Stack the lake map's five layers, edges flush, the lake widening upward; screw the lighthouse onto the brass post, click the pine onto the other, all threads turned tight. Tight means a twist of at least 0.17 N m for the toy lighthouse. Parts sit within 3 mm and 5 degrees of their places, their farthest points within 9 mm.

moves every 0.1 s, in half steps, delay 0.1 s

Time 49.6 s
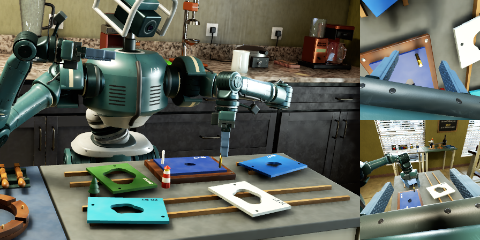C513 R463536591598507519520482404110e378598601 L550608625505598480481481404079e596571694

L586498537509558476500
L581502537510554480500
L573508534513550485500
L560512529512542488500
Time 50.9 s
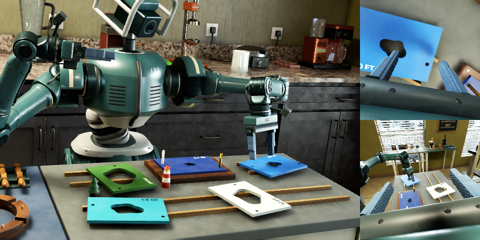C513 R463536591598507519520482404110e378598601 L577612637513598486425501433079e597570714

L500522500
L500528500
L500528500
L498526501500502500500
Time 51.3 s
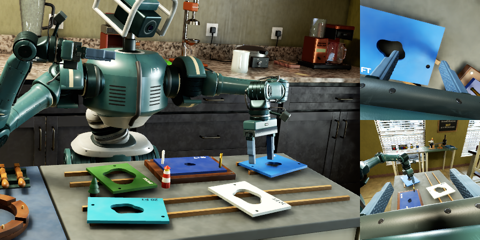C513 R463536591598507519520482404110e378598601 L577617637513598486425501433079e597571715

L500518500
L500510500
hold
hold
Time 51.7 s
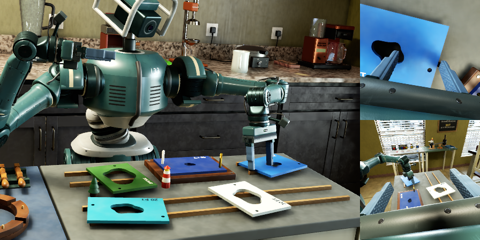C513 R463536591598507519520482404110e378598601 L577620637513598486425501434079e596572715

L500500500500500500494
hold
L500500500500500500494
hold
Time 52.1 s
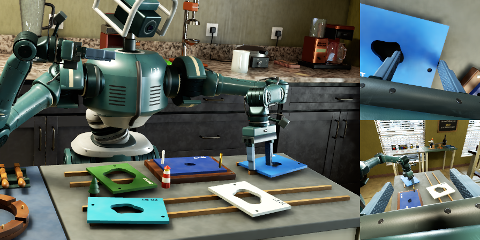C513 R463536591598507519520482404110e378598601 L577620637513598486425501434073e596572715

L500500500500500500494
hold
L500500500500500500494
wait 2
R500508496504502505494 L500492500
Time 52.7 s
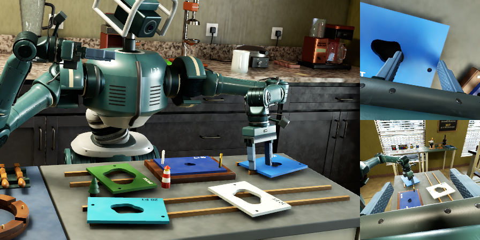C513 R463536591598507519520482404110e378598601 L577620637513598486425501434068e596572715

R501516488508502512500 L500480500
R504530476515506522500 L493466499
R506544466522510532494 L484456499499502498500
R505558460528514540500 L465454496497506499500
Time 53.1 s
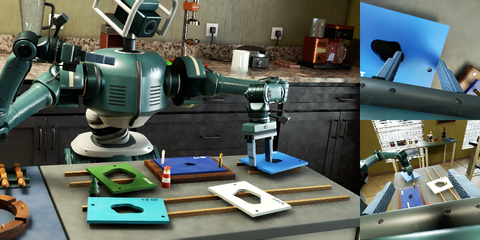C513 R463541587597517516518493402099e376593601 L576615637513598486425501434068e597571713

R506566453530520545494 L447456492496508500500
R506570446531524547500 L426466488496510500500
R504570447530528545494 L411476489495514498500
R504570447528534544500 L402482489496516500500e496490431
